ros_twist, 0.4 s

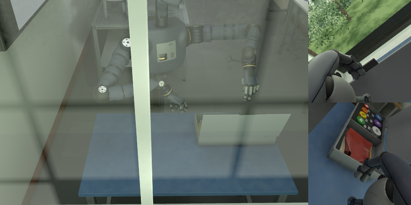R 355 -36 152, 0 0 -100, 50 87 0, 36, tips 15 21 124, 23 72 126, 7 73 125, -10 40 66, -22 39 60. L 607 215 340, 13 -6 -99, -90 41 -14, 35, tips 15 -22 124, 24 -72 125, 7 -72 125, -10 -40 66, -22 -39 59. Base. Camera 1601 -699 1272, -74 31 -60, 39 92 -2

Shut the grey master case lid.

right_twist: {linear: {x: 0.001, y: -0.007, z: -0.001}, angular: {x: 0.00, y: 0.00, z: 0.00}}
right_gripper: {position: 0.036}
right_thumb: {thumb_x: 0.000, thumb_y: 0.000, thumb_z: 0.000}
right_index: {index_x: 0.000, index_y: 0.000, index_z: 0.000}
right_middle: {middle_x: 0.000, middle_y: 0.000, middle_z: 0.000}
right_ring: {ring_x: 0.000, ring_y: 0.000, ring_z: 0.000}
right_little: {little_x: 0.000, little_y: 0.000, little_z: 0.000}
left_twist: {linear: {x: 0.006, y: 0.000, z: 0.004}, angular: {x: -0.01, y: -0.01, z: 0.04}}
left_gripper: {position: 0.036}
left_thumb: {thumb_x: 0.000, thumb_y: 0.000, thumb_z: 0.000}
left_index: {index_x: 0.000, index_y: 0.000, index_z: 0.000}
left_middle: {middle_x: 0.000, middle_y: 0.000, middle_z: 0.000}
left_ring: {ring_x: 0.000, ring_y: 0.000, ring_z: 0.000}
left_little: {little_x: 0.000, little_y: 0.000, little_z: 0.000}
cmd_vel: {linear: {x: 0.000, y: 0.000}, angular: {z: 0.000}}
